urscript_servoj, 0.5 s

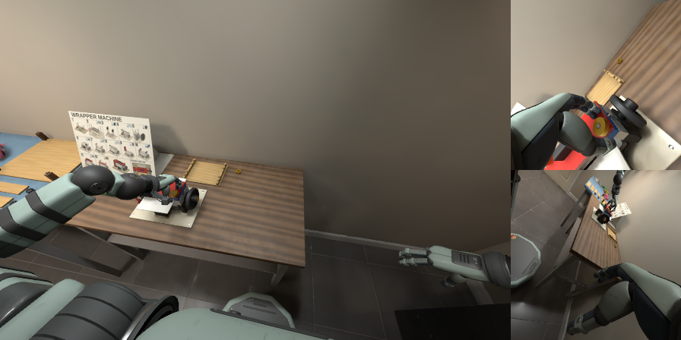R joints 116 105 81 116 83 -30 -137, 299 -392 189, 0 0 -100, 42 91 0, 79, tips 13 -7 104, 20 85 106, 5 85 105, -9 34 55. L joints 153 93 28 125 60 21 -63, 425 377 151, 1 1 -100, -100 0 -1, 44, tips 12 -11 104, 19 -68 105, 6 -67 105, -8 -34 55. Torso joints 818. Base. Camera 129 14 688, 65 12 -75, 18 -98 0
servoj([2.0310, 1.8385, 1.4125, 2.0316, 1.4565, -0.5250, -2.3840]) # right
rq_move(4) # right
set_thumb([0.013, -0.007, 0.104]) # right
set_index([0.020, 0.085, 0.106]) # right
set_middle([0.005, 0.085, 0.105]) # right
set_ring([-0.009, 0.034, 0.055]) # right
servoj([2.6722, 1.6191, 0.4959, 2.1765, 1.0464, 0.3677, -1.1007]) # left
rq_move(115) # left
set_thumb([0.012, -0.011, 0.104]) # left
set_index([0.019, -0.068, 0.105]) # left
set_middle([0.006, -0.067, 0.105]) # left
set_ring([-0.008, -0.034, 0.055]) # left
set_torso([0.818])
set_base([0.000, 0.000, 0.0000])

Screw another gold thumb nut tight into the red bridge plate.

set_index([0.020, 0.084, 0.105]) # right
servoj([2.6765, 1.6328, 0.5044, 2.1766, 1.0614, 0.3666, -1.1081]) # left
rq_move(153) # left
set_thumb([0.012, -0.017, 0.104]) # left
set_index([0.019, -0.061, 0.105]) # left
set_middle([0.006, -0.060, 0.105]) # left
set_base([0.000, 0.000, -0.0001])
